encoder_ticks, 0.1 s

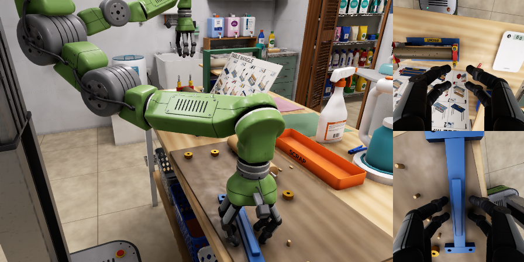R joints 46 1 42 49 37 -112 -172, 395 -525 23, 0 0 -100, -95 31 0, 38, tips 18 -26 147, 18 28 147, -18 26 147, -18 -26 146. L joints 10 8 87 16 122 146 24, 561 277 280, 0 0 -100, -3 100 0, 28, tips 19 22 147, 18 -22 146, -18 -22 147, -18 22 147. Torso joints 839. Base. Camera 141 -877 443, 34 85 -40, 92 -38 -1
2574,2063,2527,2603,2467,769,95,38,18,-26,147,18,28,147,-18,26,147,-18,-26,146,2157,2144,3041,2235,3434,3707,2322,28,19,22,147,18,-22,146,-18,-22,147,-18,22,147,839,0,0,2048

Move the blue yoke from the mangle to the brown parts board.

2575,2055,2543,2608,2477,752,104,36,18,-27,147,18,26,147,-18,26,147,-18,-26,146,2157,2146,3037,2235,3436,3705,2321,28,19,22,147,18,-22,146,-18,-22,147,-18,22,147,839,0,0,2048
